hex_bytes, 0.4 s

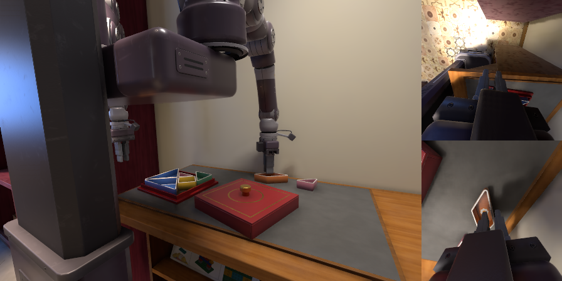R 224 248 806, 0 100 0, -6 0 100, 16. L -370 184 831, 0 100 0, 62 0 78, 16. Base. Camera 300, -1 15 99, 100 4 0

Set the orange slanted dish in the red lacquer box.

7FF8018B880A802800D49800800800800800800D50800800800
